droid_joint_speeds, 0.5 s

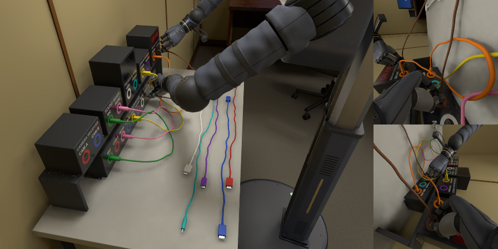R joints 93 38 -142 73 -131 -28 161, 670 -225 168, 77 11 -62, -14 99 0, 0, tips 15 37 125, 18 57 126, 7 45 63, -10 43 56, -22 42 51. L joints 48 19 -88 72 -16 -23 14, 623 -9 54, 80 11 -59, -13 99 0, 0, tips 24 -40 123, 16 -56 126, 7 -45 63, -10 -43 56, -22 -41 51. Torso joints 799. Base. Camera 90 866 673, 30 -73 -61, -92 -38 0

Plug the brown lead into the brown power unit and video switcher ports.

[0.01, 0.01, 0.00, 0.02, 0.00, 0.01, -0.01, 1.00, 0.000, 0.000, 0.000, 0.000, 0.000, 0.000, 0.000, 0.000, 0.000, 0.000, 0.000, 0.000, 0.000, 0.000, 0.000, 0.01, 0.03, -0.01, 0.08, 0.02, -0.05, -0.01, 1.00, -0.006, 0.045, 0.024, -0.008, -0.041, 0.024, 0.000, 0.003, 0.009, 0.000, 0.002, 0.005, 0.001, 0.001, 0.004, 0.000, 0.000, 0.000, 0.000]
